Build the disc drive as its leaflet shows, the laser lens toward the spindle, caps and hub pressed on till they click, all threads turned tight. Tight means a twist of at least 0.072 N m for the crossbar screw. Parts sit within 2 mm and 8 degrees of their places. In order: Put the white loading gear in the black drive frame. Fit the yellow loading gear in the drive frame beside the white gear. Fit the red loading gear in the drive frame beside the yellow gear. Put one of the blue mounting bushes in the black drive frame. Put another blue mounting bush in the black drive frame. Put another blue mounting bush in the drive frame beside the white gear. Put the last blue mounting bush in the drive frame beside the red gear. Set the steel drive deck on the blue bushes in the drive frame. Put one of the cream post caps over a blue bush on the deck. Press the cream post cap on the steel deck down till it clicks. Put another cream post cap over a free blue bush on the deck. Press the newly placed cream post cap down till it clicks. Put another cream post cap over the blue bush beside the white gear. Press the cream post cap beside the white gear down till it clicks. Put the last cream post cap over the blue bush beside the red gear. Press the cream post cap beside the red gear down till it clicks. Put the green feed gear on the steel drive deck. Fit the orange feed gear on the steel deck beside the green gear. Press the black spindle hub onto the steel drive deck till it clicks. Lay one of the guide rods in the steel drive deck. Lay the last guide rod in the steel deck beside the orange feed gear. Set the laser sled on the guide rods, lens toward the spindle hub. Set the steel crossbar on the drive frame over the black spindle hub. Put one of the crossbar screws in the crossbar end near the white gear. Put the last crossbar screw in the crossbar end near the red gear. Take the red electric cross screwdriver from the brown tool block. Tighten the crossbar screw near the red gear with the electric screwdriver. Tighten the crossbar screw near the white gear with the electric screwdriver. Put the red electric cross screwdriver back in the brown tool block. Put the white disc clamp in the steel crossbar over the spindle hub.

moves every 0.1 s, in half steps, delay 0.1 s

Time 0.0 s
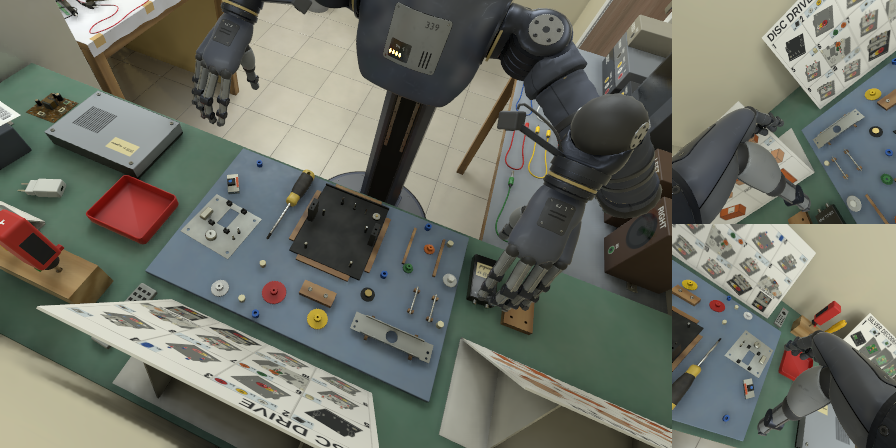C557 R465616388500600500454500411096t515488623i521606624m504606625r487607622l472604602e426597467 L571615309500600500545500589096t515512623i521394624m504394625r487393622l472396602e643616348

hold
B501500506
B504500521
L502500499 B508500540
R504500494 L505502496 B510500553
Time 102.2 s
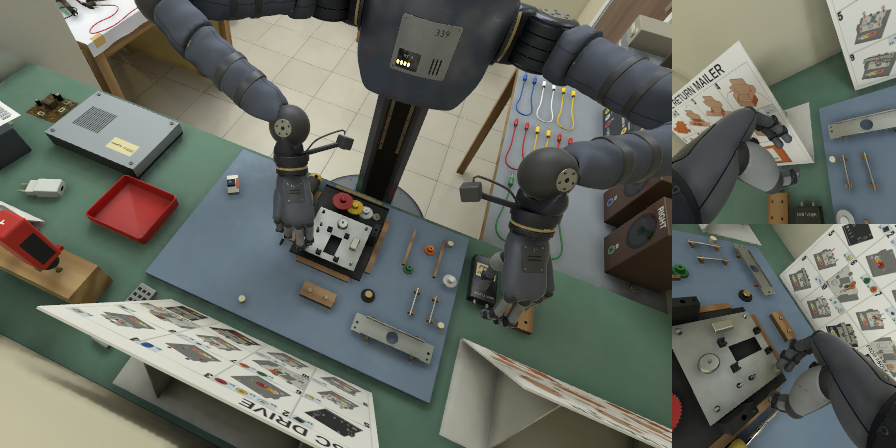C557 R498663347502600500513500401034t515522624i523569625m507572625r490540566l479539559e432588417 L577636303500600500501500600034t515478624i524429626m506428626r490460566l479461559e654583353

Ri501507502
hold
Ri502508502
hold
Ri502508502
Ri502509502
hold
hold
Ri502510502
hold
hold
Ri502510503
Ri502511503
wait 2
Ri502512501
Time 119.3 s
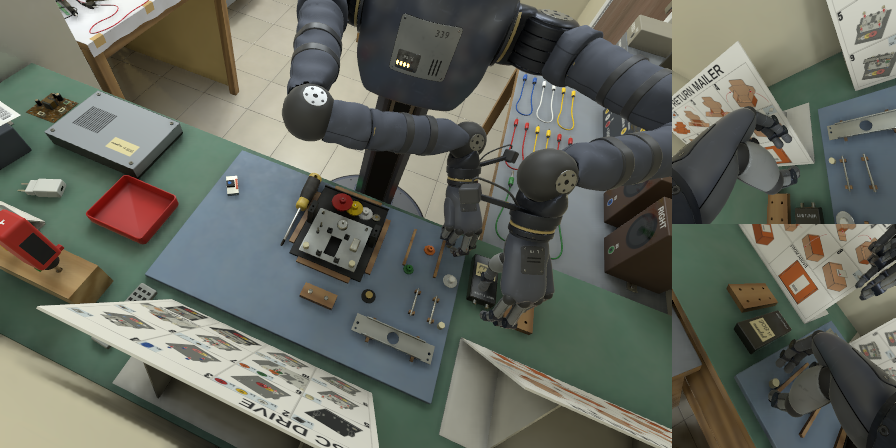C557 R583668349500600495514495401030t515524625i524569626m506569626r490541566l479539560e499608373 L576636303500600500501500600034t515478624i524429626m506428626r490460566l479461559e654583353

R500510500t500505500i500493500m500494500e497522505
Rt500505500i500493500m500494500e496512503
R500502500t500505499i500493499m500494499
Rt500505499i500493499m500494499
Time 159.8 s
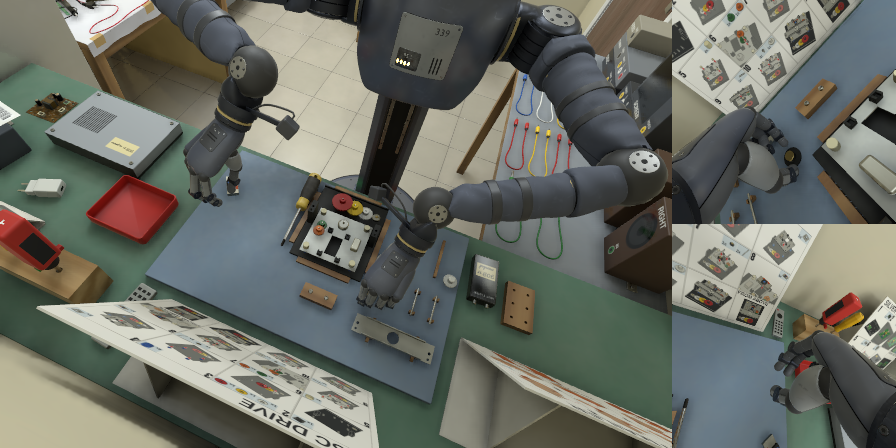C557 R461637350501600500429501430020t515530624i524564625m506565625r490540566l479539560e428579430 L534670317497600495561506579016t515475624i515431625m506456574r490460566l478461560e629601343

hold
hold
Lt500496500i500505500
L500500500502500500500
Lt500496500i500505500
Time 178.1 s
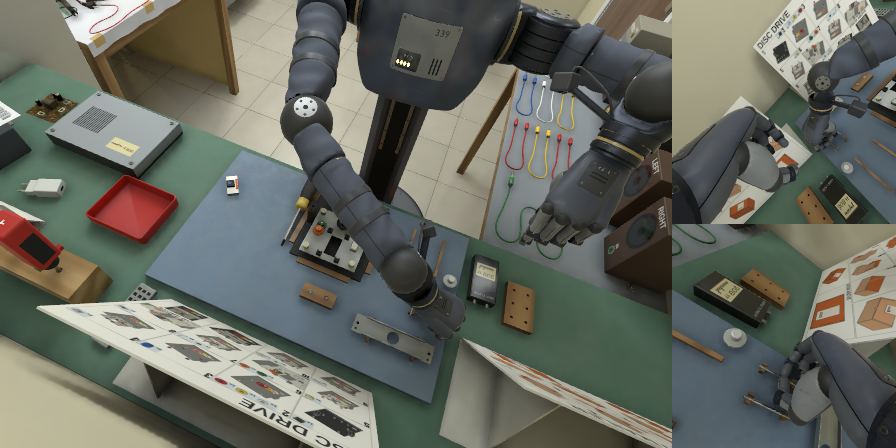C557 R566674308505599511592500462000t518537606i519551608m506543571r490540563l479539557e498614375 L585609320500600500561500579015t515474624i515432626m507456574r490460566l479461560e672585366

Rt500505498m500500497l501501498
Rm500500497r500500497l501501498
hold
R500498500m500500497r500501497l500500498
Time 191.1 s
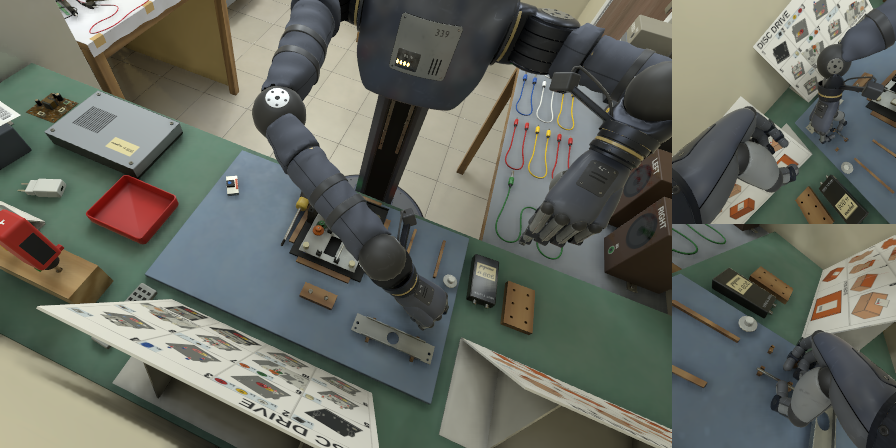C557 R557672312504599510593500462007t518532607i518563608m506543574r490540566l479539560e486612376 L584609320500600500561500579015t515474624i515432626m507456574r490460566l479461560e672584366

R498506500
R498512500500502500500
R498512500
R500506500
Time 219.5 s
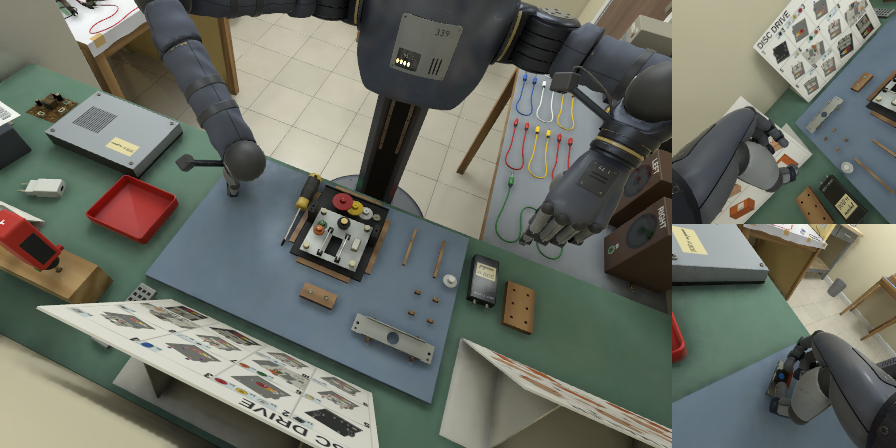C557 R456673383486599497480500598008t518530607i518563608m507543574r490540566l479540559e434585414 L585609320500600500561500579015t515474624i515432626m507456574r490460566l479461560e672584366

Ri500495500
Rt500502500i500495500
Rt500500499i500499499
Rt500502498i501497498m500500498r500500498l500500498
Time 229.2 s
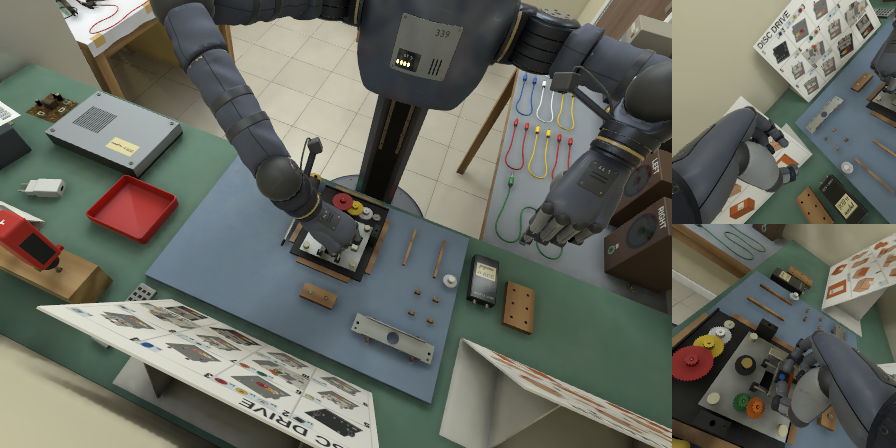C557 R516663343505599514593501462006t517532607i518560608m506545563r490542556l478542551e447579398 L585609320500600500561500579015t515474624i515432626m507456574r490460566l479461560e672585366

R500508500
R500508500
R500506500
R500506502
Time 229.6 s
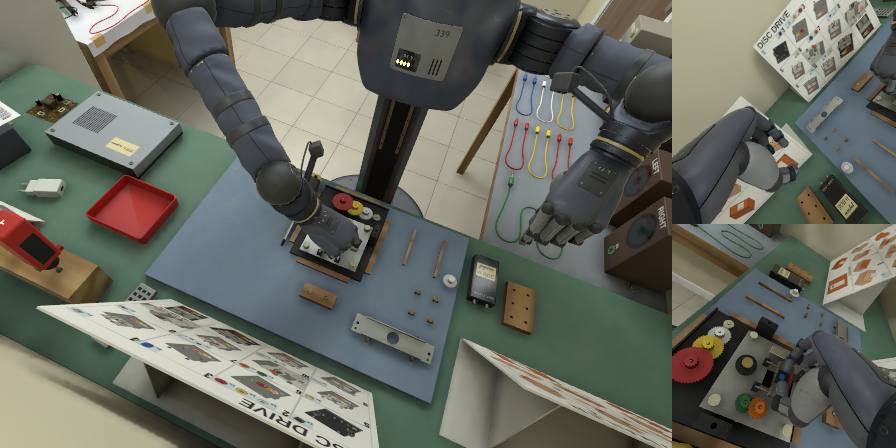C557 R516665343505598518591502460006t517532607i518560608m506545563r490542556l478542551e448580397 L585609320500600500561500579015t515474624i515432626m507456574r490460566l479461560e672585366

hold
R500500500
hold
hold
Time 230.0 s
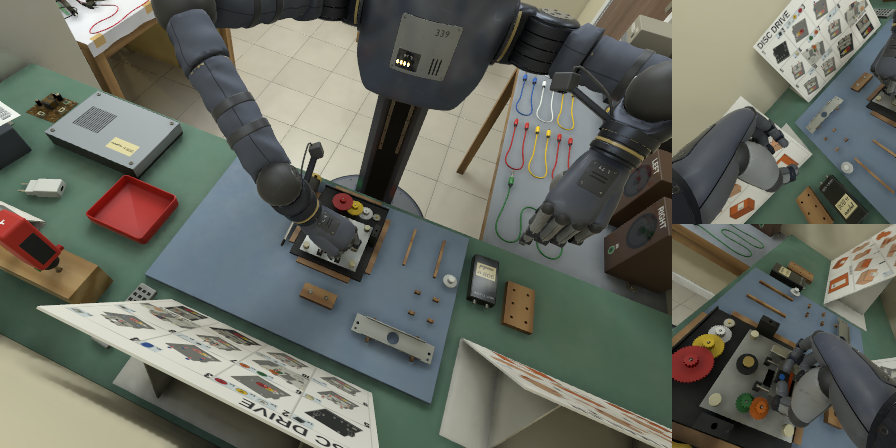C557 R516666343505598518591502460006t517532607i518560608m506545563r490542556l478542551e448580397 L585609320500600500561500579015t515474624i515432626m507456574r490460566l479461560e672585366

Li500499500
Lt500506501i500492501m499500507
Lt500518502i500479502m498496525
Lt500530500i506469500m497472545
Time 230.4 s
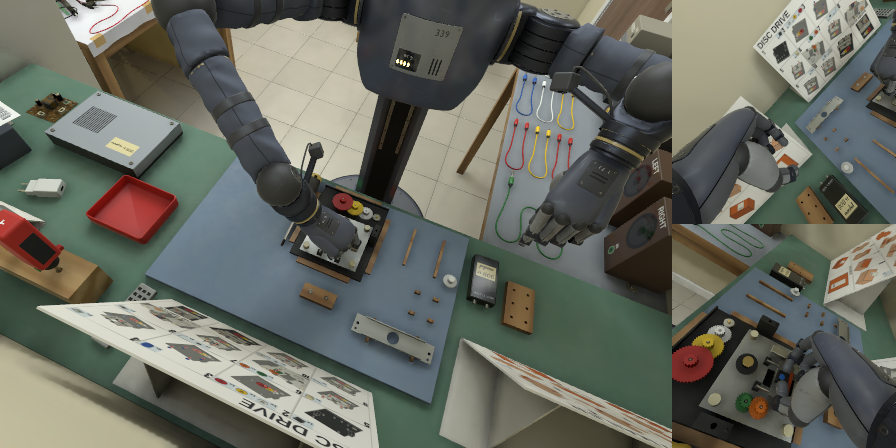C557 R516666343505598518591502460006t517532607i518560608m506545563r490542556l478542551e448580397 L585609320500600500561500579020t515477625i515427626m506457578r490460566l479461560e672585366

Lt500531498i506473498m501441543
Lt500522497i505483497m503443525
Li504493498m501463506
Lm500487499
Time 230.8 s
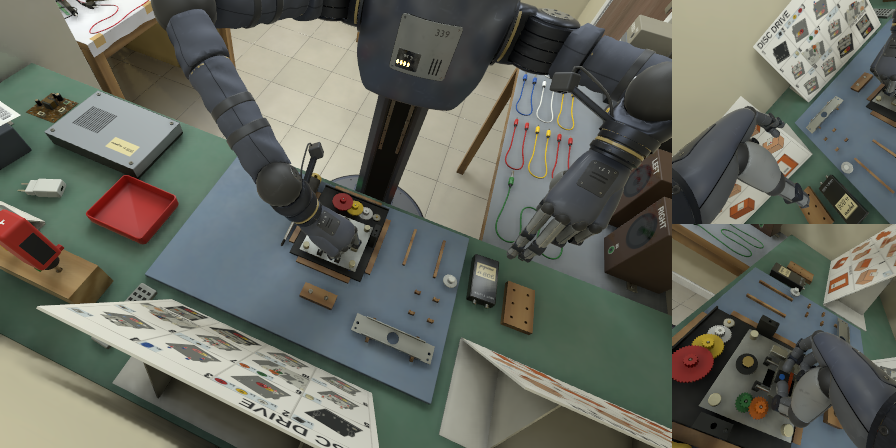C557 R516666343505598518592502460006t517532607i518560608m506545563r490542556l478542551e448580397 L585609320500600500561500579096t515511624i522396625m507401626r490460566l479461560e672585366

hold
Rt501504498i501496498 L496504499t500494501i500509501m500506500
Rt500501500i500499500 L486516492t500486501i500511501m500512500
Rt500499500i500501500 L474532483500498500500t500485501i500513500m500512500
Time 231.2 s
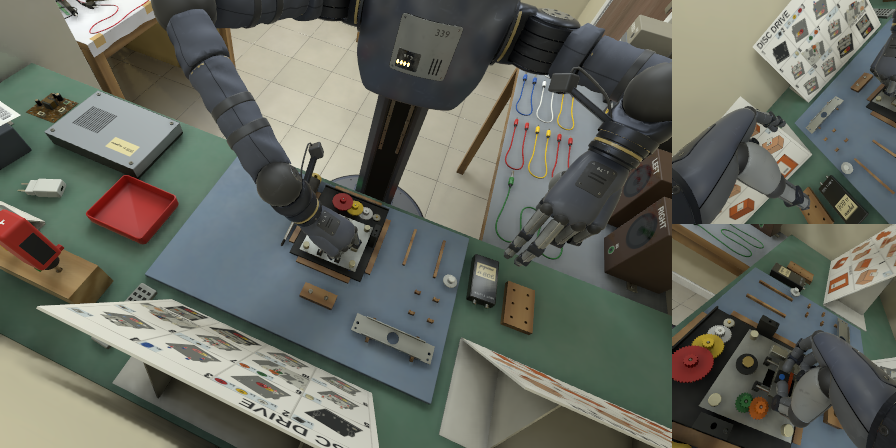C557 R516666343505598518592502460006t517532607i518560608m506545563r490542556l478542551e448580397 L584610320500600500561500579094t515509624i524400626m506398625r490460566l479461560e672585366

Rt500497500i500503500 L460552473498492500500t500487500i500511500m500512500
Rt500495501i500504500 L449566467498490500500t500494500i500511500m500512500
Rt500493500i499509500m500499504r500498502l500499501 L442572464498490500500t500494500i500505500m500505500
R500496500i499507499m500498507r500498506l501497503 L442574464498488500500t500495500i500504500m500505500
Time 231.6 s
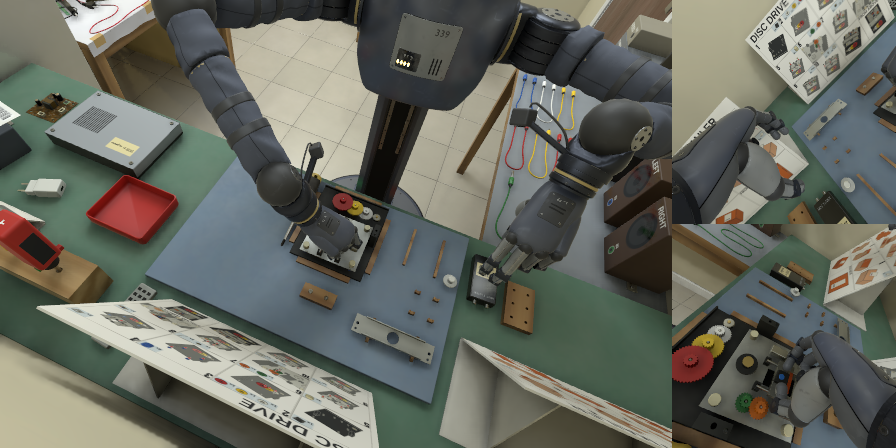C557 R516666343505598518591502460012t517528607i518564609m506545563r490542556l478542551e448580397 L575622314500600499557500582064t515494624i524415625m506414625r490460566l479461560e665587360

R500486500t500498499m500498507r500499505l500498504 L440574465498488502500t500494500i500501500m500501500e448522463
R500472502m500500506r500500504l501498506 L442574462498488502500t500499500e447524465
R498456502m500500505r500500502 L442574462498488500500m500501500e441526467
R490444502496500501500r500500502l500500504 L440576465498488500500t500501500
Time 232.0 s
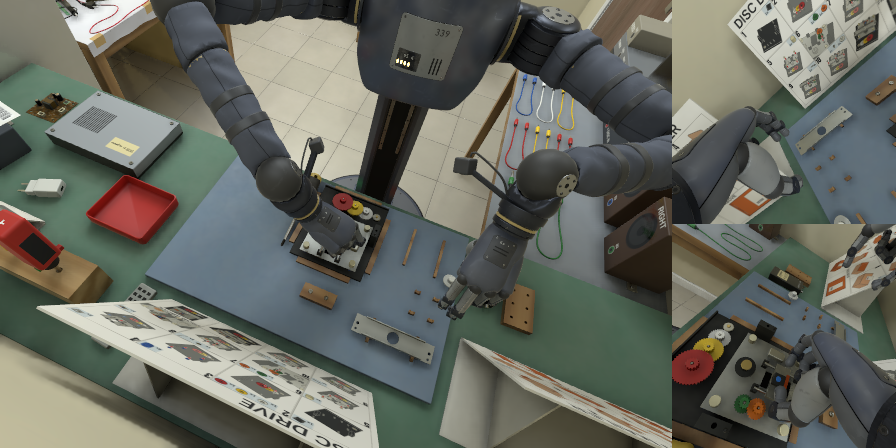C557 R516662344505598518592502460017t517525607i517570608m506543571r490540562l479539556e448578397 L562638306500600499549501587058t515489624i524416625m506416625r490460566l479461560e653593352

R468436504494500501500m500500502r500500502l500500502 L440576463496488503500
R442440507493500503500r500500502l500500502 L444576464496488503500
R421460511493500503500r500500502 L449576469498488500500
R407482512492500502500r500500502 L459572475498490500500
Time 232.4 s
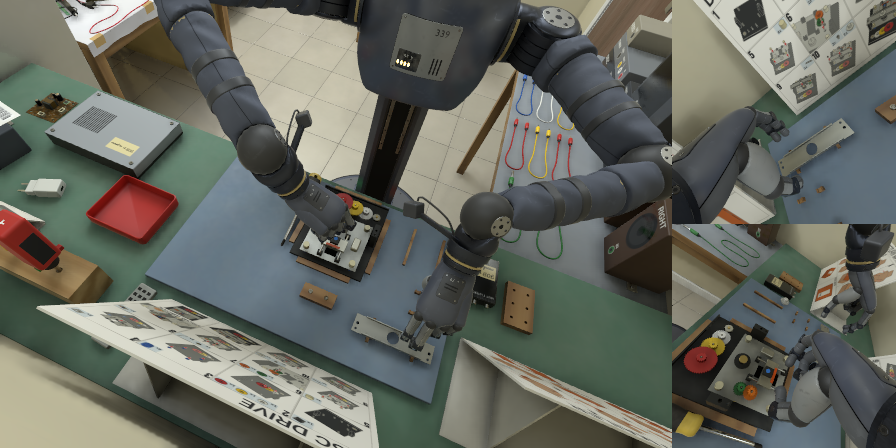C557 R507649344503599513591502460017t517525607i517570608m506543574r490540564l479539559e443571405 L549655298499600498541502591058t515490624i524416625m506416626r490460566l479461560e639601346

R400494511492500502500 L477560484
R400498511491500504500e457528561 L491542494e488516500
R403500513491500504500 L500520498
R405502514493500503500
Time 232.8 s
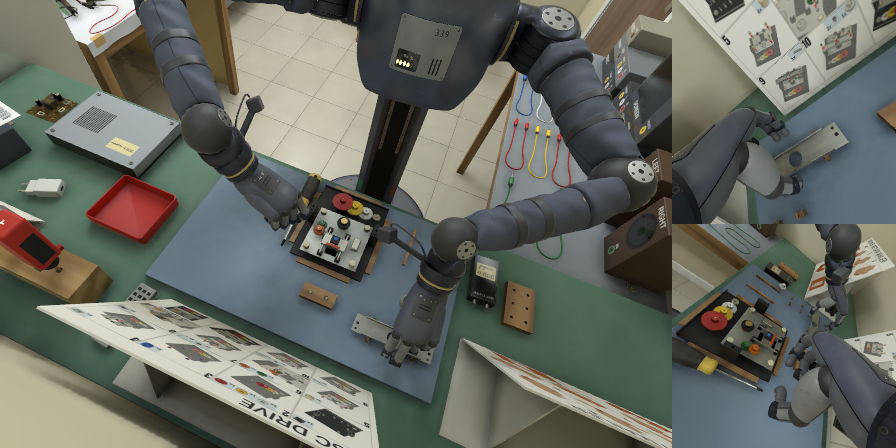C557 R485648347502600506591501459017t517525607i517570608m506543574r490540566l479539560e433575419 L544666295499600497538503592058t515490624i524416625m506416626r490460566l479461560e631607345

R405502512493500503500
R412506509493500503500
R432512507 L500500500
R456516504498500500500
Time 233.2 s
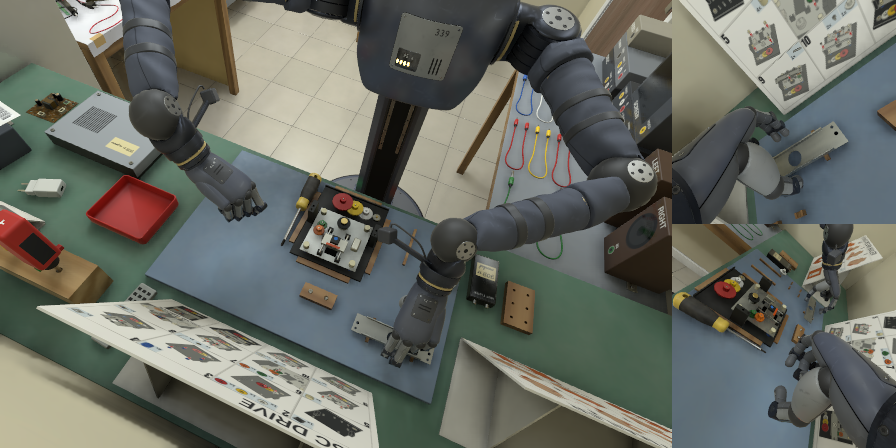C557 R465649349500600500591500459017t517525607i517570608m506543574r490540566l479539560e428580430 L544667295499600497538503592058t515490624i524416625m506416626r490460566l479461560e631607345

R480510502
hold
hold
hold
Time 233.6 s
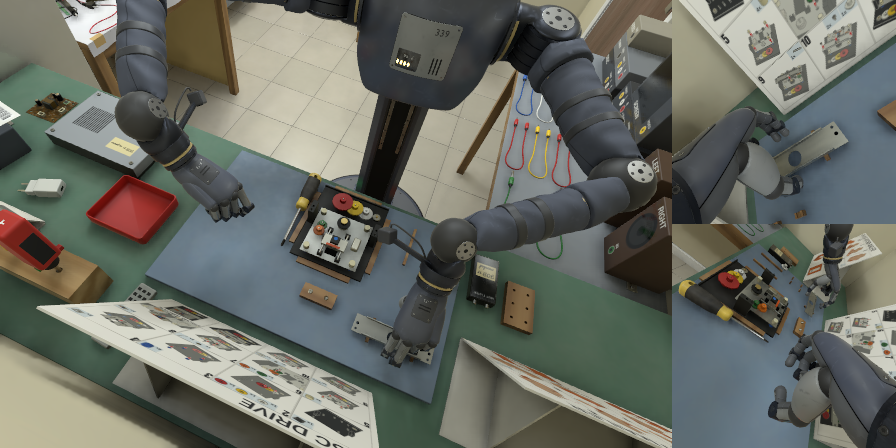C557 R461650350500600499591500459017t517525607i517570608m506543574r490540566l479539560e427582432 L544667295499600497538503592058t515490624i524416625m506416626r490460566l479461560e631607345

L500510502t500498500i500502500m500502500
L498522502t500495500i500505500m500505500
L500520502m500505500
L500510500t500495500i500505500m500505500
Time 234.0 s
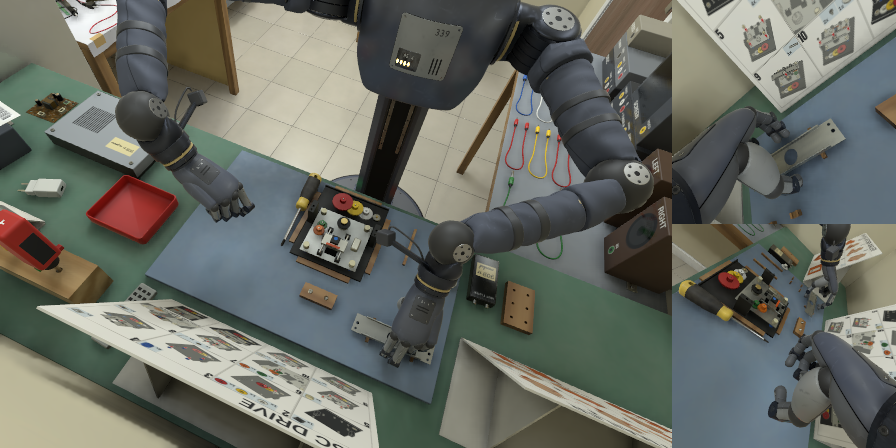C557 R461650350500600500591500459017t517525607i517570608m506543574r490540566l479539560e427581432 L544670296499600497538503592052t515487624i524419625m506419626r490460566l479461560e631609345

Lt500496500i500505500m500505500
Lt500496500i500505500m500505500
Lt500496500i500505500m500505500
Lt500496500i500505500m500505500
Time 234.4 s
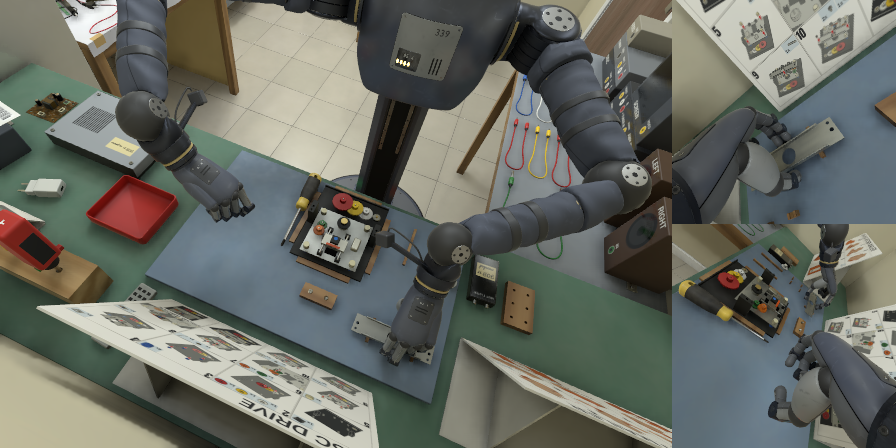C557 R461650350500600500591500459017t517525607i517570608m506543574r490540566l479539560e427581432 L544670296499600497538503592042t515482624i524425625m506426626r490460566l479461560e630610345

Lt500496500i500505500m500505500
Lt500496500i500505500m500506500
Lt500496500i500505500m500506500
Lt500496499i500502499m500502499
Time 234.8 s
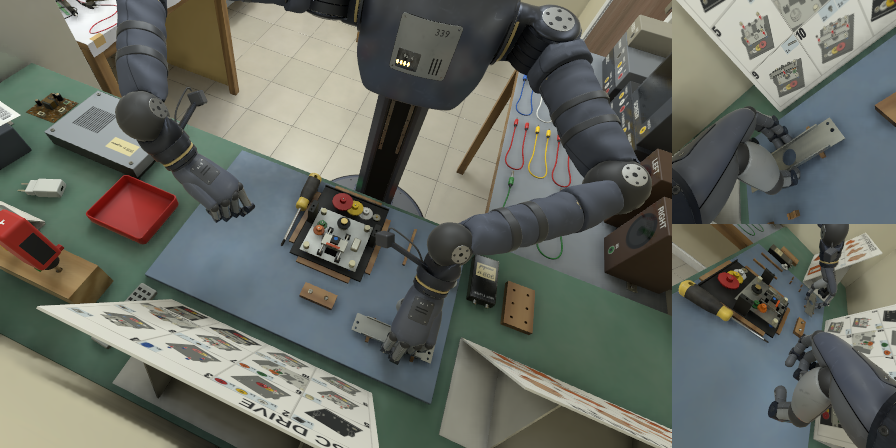C557 R461650350500600500591500459017t517525607i517570608m506543574r490540566l479539560e427581432 L544670296499600497538503592033t515479625i524431626m506431626r490460566l479461560e630609345

Lt501484496i499506498m500506497r500500498l500500498
Lt502473492i499511497m500511495r500500497l501500497
Lt502471491i498513496m500513494
Li498515496m499514494r500500497l501499497
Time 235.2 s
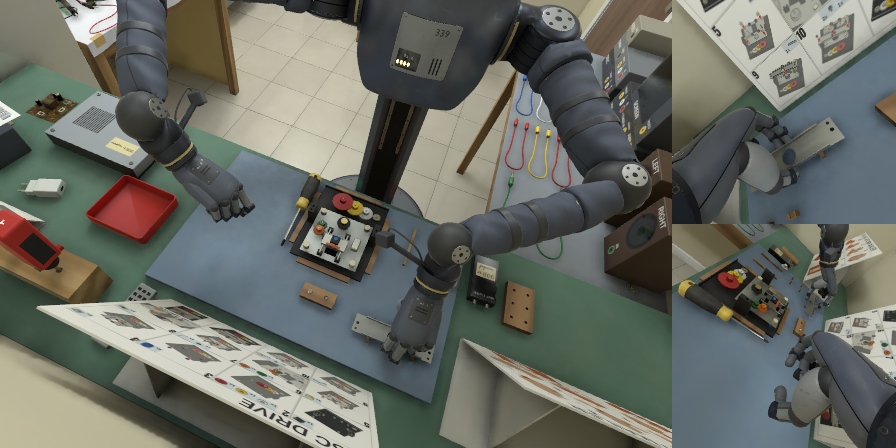C557 R461650350500600500591500459017t517525607i517570608m506543574r490540566l479539560e427581432 L544670296499600497538503592030t515477624i524431625m506431625r490460564l479461558e630610345

Lr500500497
Lm499514495l500500498
Li499514496r500500497l500500498
hold
Lr500499497l500499498
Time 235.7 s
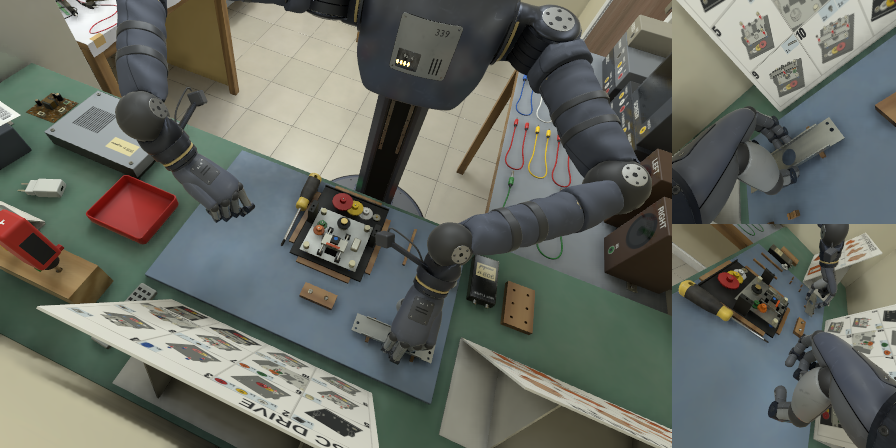C557 R461650350500600500591500459017t517525607i517570608m506543574r490540566l479539560e427581432 L544670296499600497538503592030t515477624i523432625m506432625r490460560l479460554e630610345

L500496500
L500494500
L500490500t503472491r499499498l500499498
L500484500
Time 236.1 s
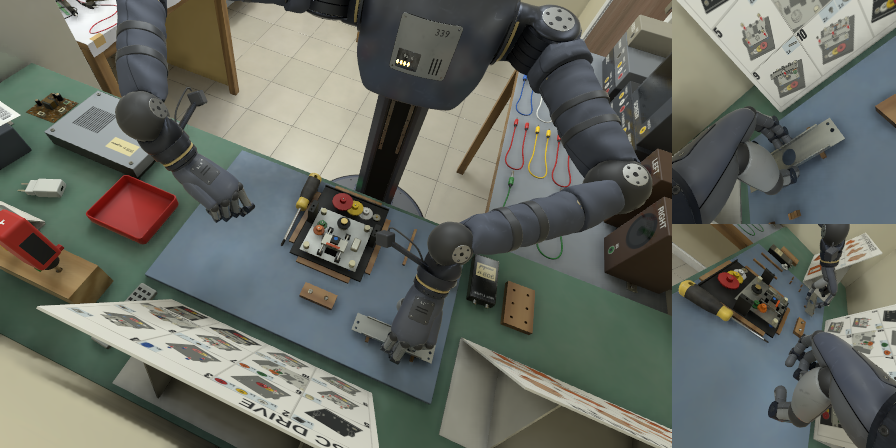C557 R461650350500600500591500459017t517525607i517570608m506543574r490540566l479539560e427581432 L544670296499600497538503592030t515477624i524432625m506432625r490459558l479459553e630609345

L500464500
L499442504r500498499
L492426522e507462497
L482422544500502500500e501462496
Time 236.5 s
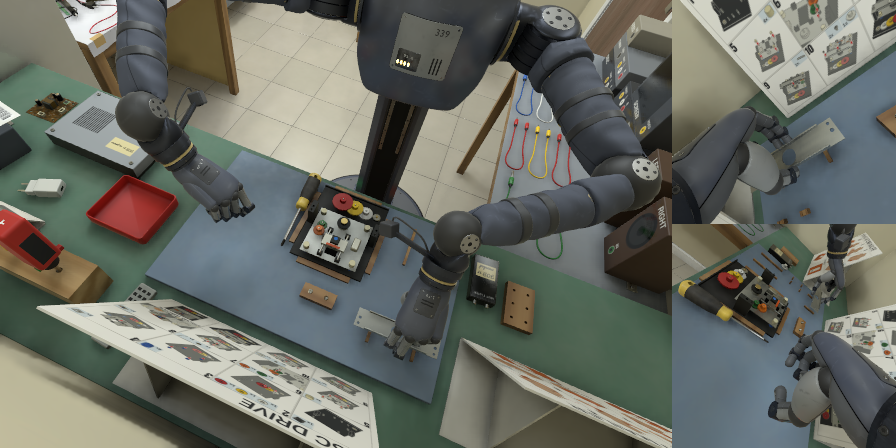C557 R461650350500600500591500459017t517525607i517570608m506543574r490540566l479539560e427581432 L544660296499600497538503593030t515477624i524432625m506432625r490457556l478458551e631606344

L470442569e493470495
L464468588e483486495
L462488597e475498495
L460496597e466502494
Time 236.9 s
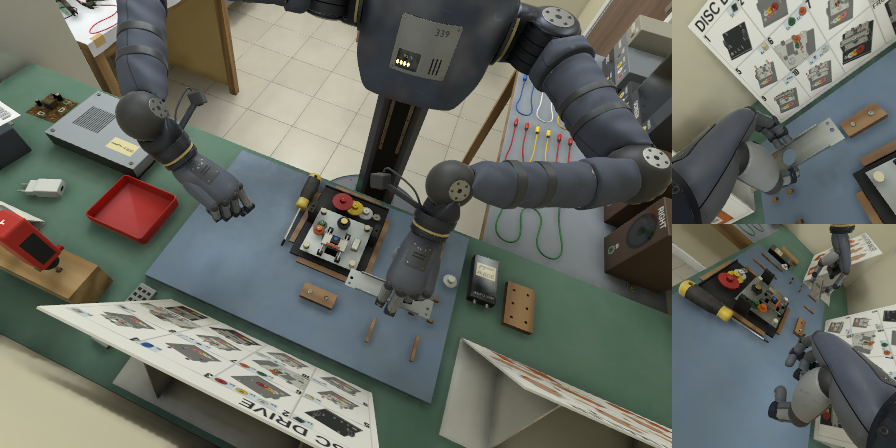C557 R461650350500600500591500459017t517525607i517570608m506543574r490540566l479539560e427582432 L537649312499600496539504592030t515477624i524432625m506432625r490457556l478458551e630600343

L460502599e458502494
L458500600e450502493
L458502598e440506495
L459502595e434504496
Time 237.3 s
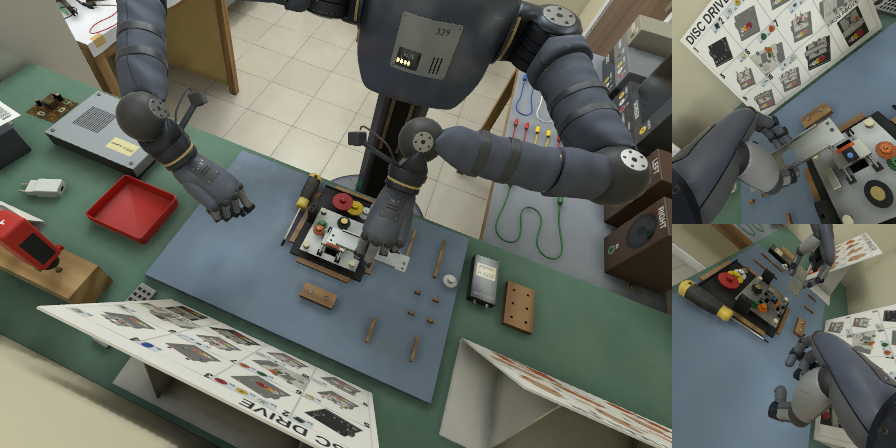C557 R461651350500600500591500459017t517525607i517570608m506543574r490540566l479539560e427581432 L529650334499600496539504592030t515477624i524432625m506432625r490457556l478458551e621600342

Re500500502 L461508593
L466514586
L476524557
L489536529
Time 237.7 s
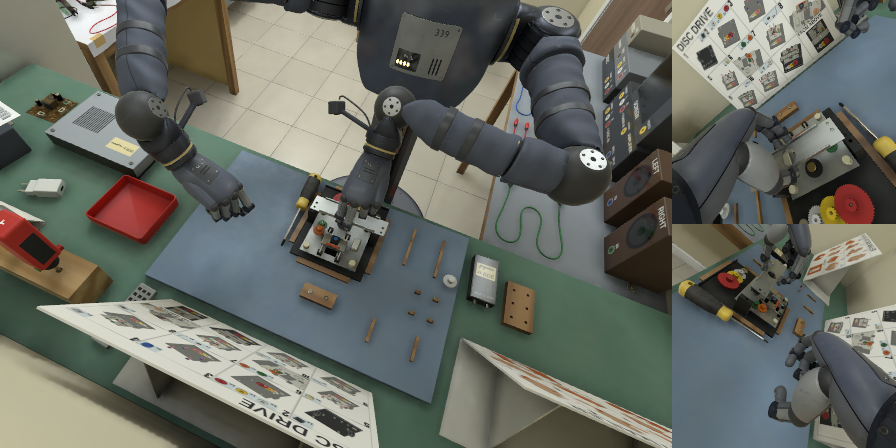C557 R461650350500600499591500459017t517525607i517570608m506543574r490540566l479539560e427581432 L521652354499600497539504592030t515477624i524432625m506432625r490457556l478458551e606602342

L498522509
L500508502
hold
hold
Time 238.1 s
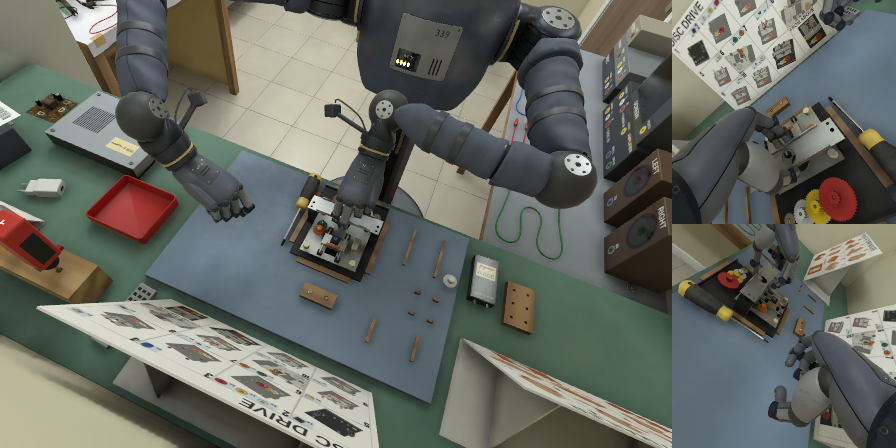C557 R461650350500600500591500459017t517525607i517570608m506543574r490540566l479539560e427581432 L520656356499600497539503592030t515477624i524432625m506432625r490457556l478458551e603605343

hold
L502504498502500502500
L502508498504500501500
L502510500504500501500
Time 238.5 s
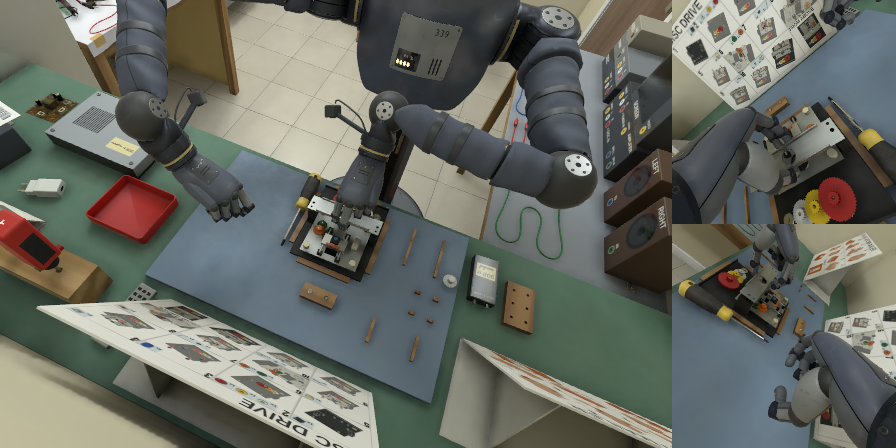C557 R461650350500600500591500459017t517525607i517570608m506543574r490540566l479539560e427581432 L520657355498600498539503592030t515477624i524432625m506432625r490457556l478458551e603606343

L500508500
L500508500
L500508500
hold
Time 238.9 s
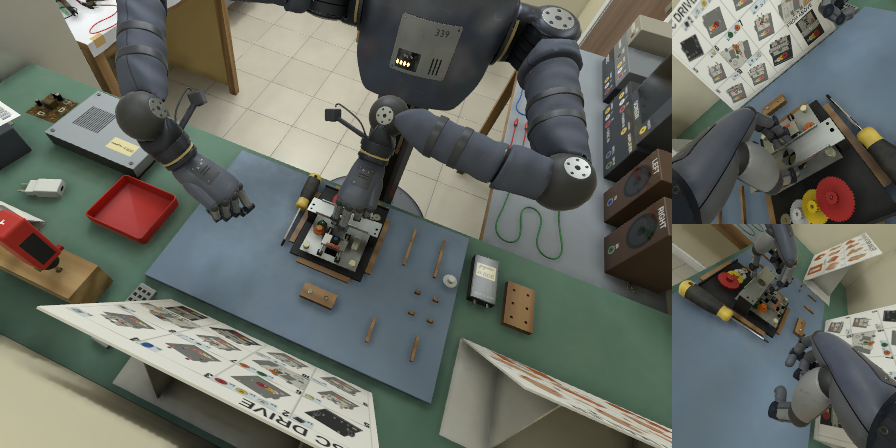C557 R461650350500600500591500459017t517525607i517570608m506543574r490540566l479539560e427581432 L520659356498600499539501592030t515477624i524432625m506432625r490457556l478458551e604607343

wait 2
Lt501485497i499507498m500507498
Lt501500500i500501500m500501500
Lt500501500i500498500m500499500
Lt500502500i500497500m500497500
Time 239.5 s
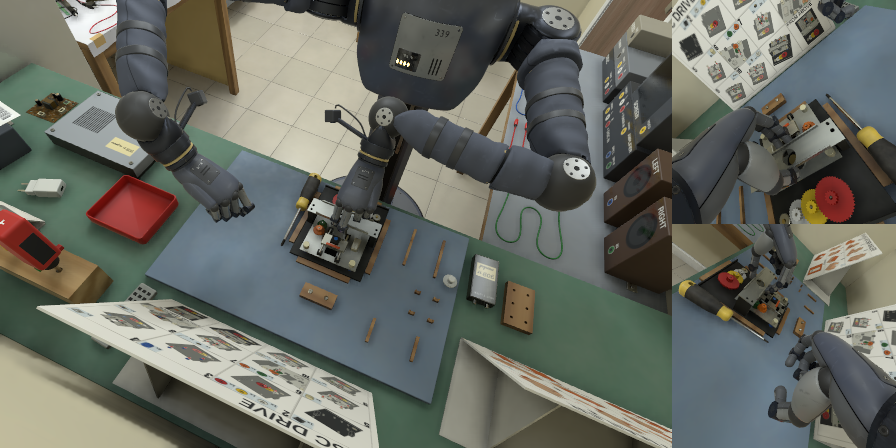C557 R461650350500600500591500459017t517525607i517570608m506543574r490540566l479539560e427581432 L520659355498600499539501592032t515479624i524431625m506431625r490457556l478458551e604608343

Lt500503500i500496500m500496500
Lt500507500i500492500m500492500r500501502l500501501
Lt500505500r500504504l501503503
Lr500501505l501502505
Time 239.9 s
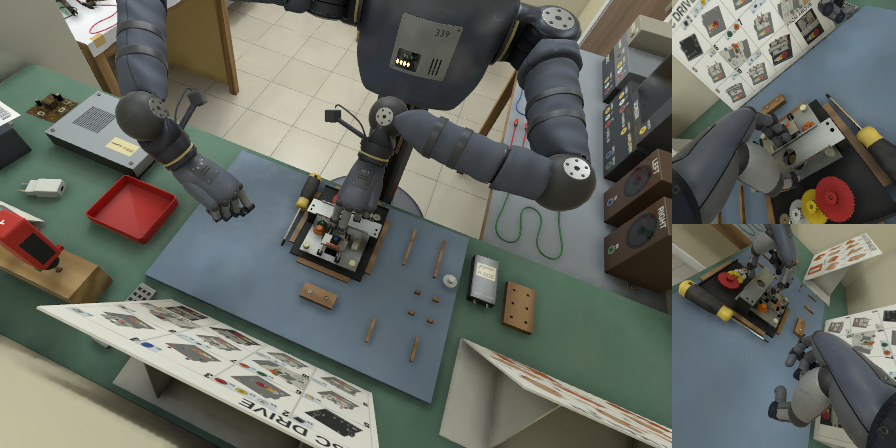C557 R461650350500600500591500459017t517525607i517570608m506543574r490540566l479539560e427581432 L520659355498600499539501592044t515484624i524425625m506425625r490457557l478459551e604608343

Lr500501503
Lr500499505l500500502
L502494500l500499503
L502482502
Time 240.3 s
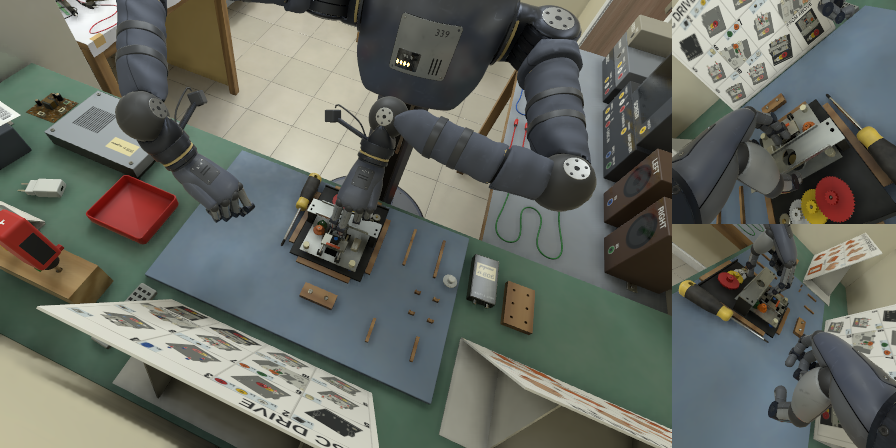C557 R461650350500600500591500459017t517525607i517570608m506543574r490540566l479539560e427581432 L520659355498600499539501592048t515485624i524422625m506422625r490459562l479461556e604608343

L499468494r500500502l500500503
L497456484
L494460469r500501501
L490482449t500499500r500501501e511478496
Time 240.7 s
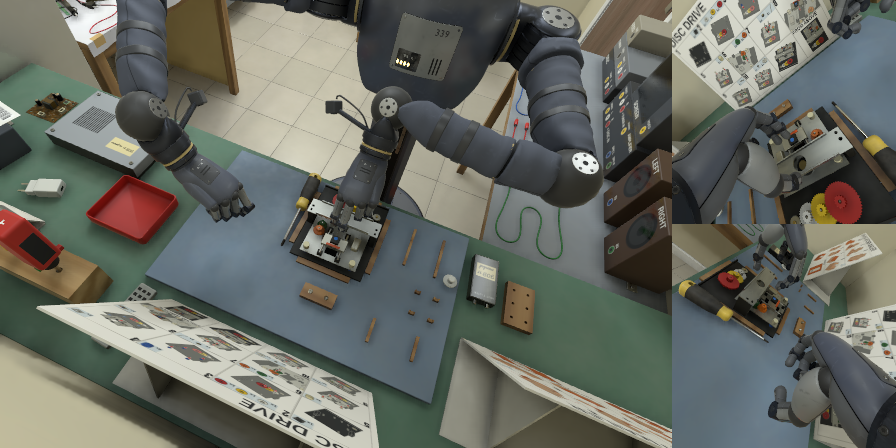C557 R461650350500600500591500459017t517525607i517570608m506543574r490540566l479539560e427581432 L520651353498600499539502592048t515485624i524422625m506422625r490459565l478461559e604604343

L491498453e510492498
L497500476e506496499
Le504498499
hold
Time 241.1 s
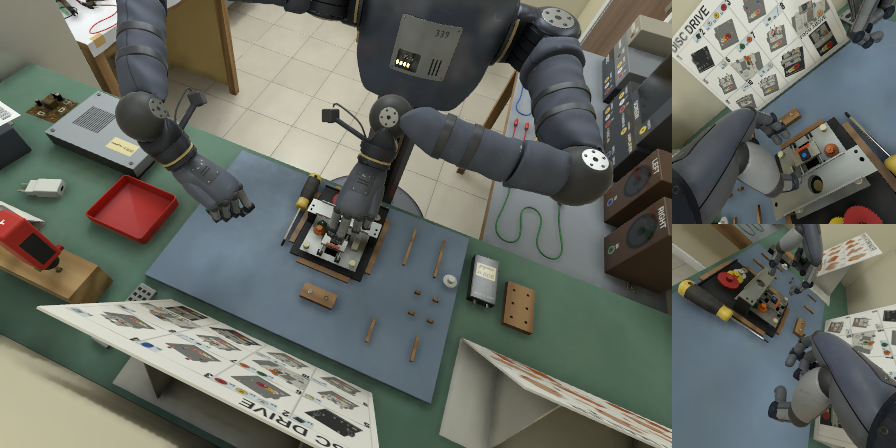C557 R461651350500600500591500459017t517525607i517570608m506543574r490540566l479539560e427581432 L518650345498600500539501592048t515485624i524422625m506422625r490460566l478461559e606602342

hold
Lt500501500i500499500
R500500500 Lt499507501i498492502m500510495
Lt499516501i495482501m499526480
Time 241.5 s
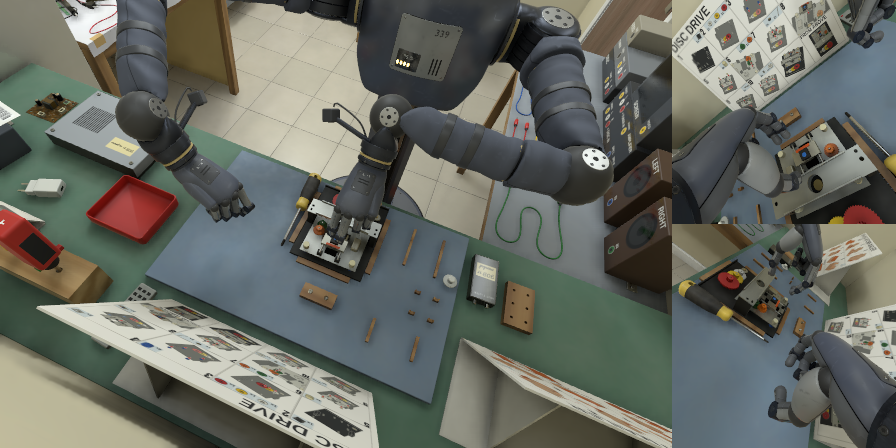C557 R461650350500600500591500459017t517525607i517570608m506543574r490540566l479539560e427581432 L518650346498600499539501592048t515485624i524421625m506422625r490460566l478461559e606602342

Lt500523499i494478499m500532461
Lt501520498i494482497m500522457
Li496490497m501509471
Lm501502490
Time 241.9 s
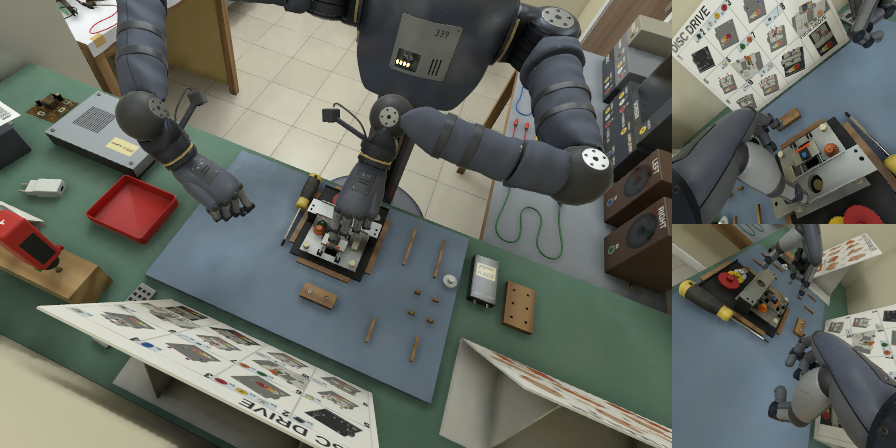C557 R461650350500600500591500459017t517525607i517570608m506543574r490540566l479539560e427581432 L519650346498600499539501592068t515509624i517396625m506456582r490460566l478461559e606602342

Lm500500496
Lt500501500
hold
Lm500500499
L500500498t500492501i500508500
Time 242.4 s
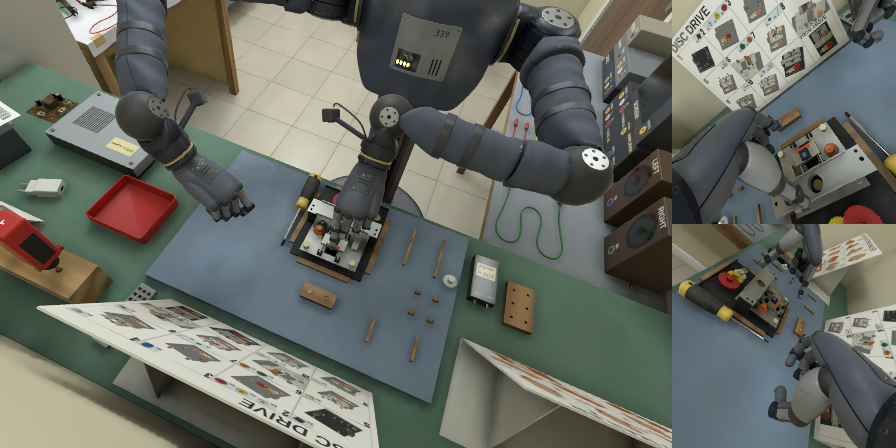C557 R461650350500600500591500459017t517525607i517570608m506543574r490540566l479539560e427581432 L518650346498600499539501592070t515512623i516398625m506456575r490460566l478461559e606602342

L499502494t500487501i500511500
L498504488t500487501i500511500
L497506484500502500500t500489497i500511489
L499508482500504500500t500489491i500512483
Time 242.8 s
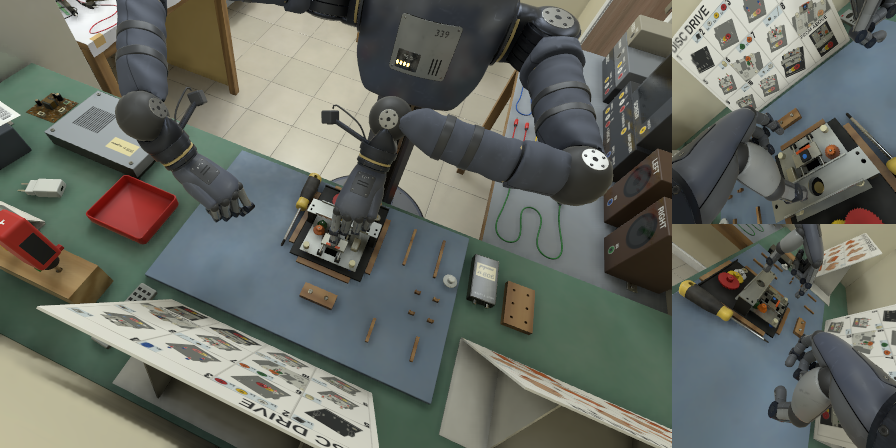C557 R461650350500600500591500459017t517525607i517570608m506543574r490540566l479539560e427581432 L518651344498600499539501592052t516500624i516409625m506456574r490460566l478461559e606602342

L498510480500504500500t500487483i500510484
L495510476498504500500i501509491
L495510472500506500500t501490490i502510497
L494512469500508500500t501490497i501511500
